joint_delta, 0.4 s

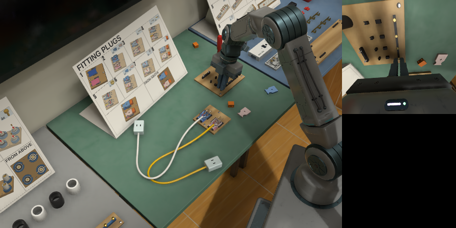R joints 29 38 -13 99 25 50 52, 491 -280 794, 7 20 -98, -95 31 0, 5. Torso joints 412. Base. Camera 147 788 1932, 30 -57 -76, -90 -44 -2

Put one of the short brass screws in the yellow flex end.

R486468494516492514515501
